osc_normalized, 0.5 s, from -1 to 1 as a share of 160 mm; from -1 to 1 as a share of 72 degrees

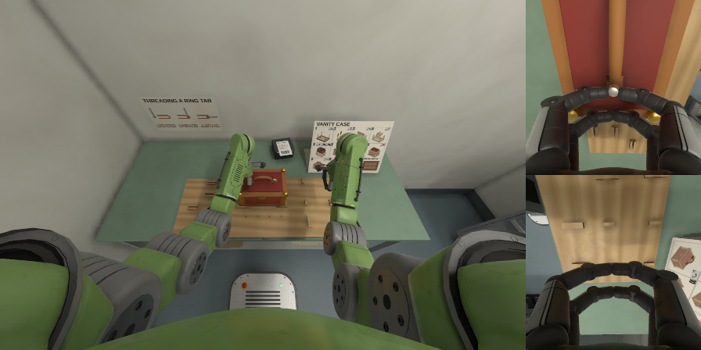R 515 -299 187, 0 0 -100, 100 1 0, 0, tips 18 -7 128, 18 4 127, -18 6 128, -18 -6 128. L 562 79 144, 0 1 -100, -100 -1 0, 9, tips 18 12 130, 18 -13 131, -18 -6 130, -18 6 130. Base. Head 0 56. Camera 105 -1 873, 56 0 -83, 0 -100 0

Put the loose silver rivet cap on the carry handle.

[0.000, 0.000, 0.000, 0.000, 0.000, 0.000, 1.00, 0.002, -0.061, 0.035, 0.000, 0.089, 0.055, 0.000, 0.091, 0.053, 0.000, -0.096, 0.054, -0.002, 0.004, -0.012, 0.000, 0.000, 0.000, 1.00, 0.000, 0.000, 0.000, 0.000, 0.000, 0.000, 0.000, 0.000, 0.000, 0.000, 0.000, 0.000, 0.000, 0.000, 0.000, 0.000, 0.000]
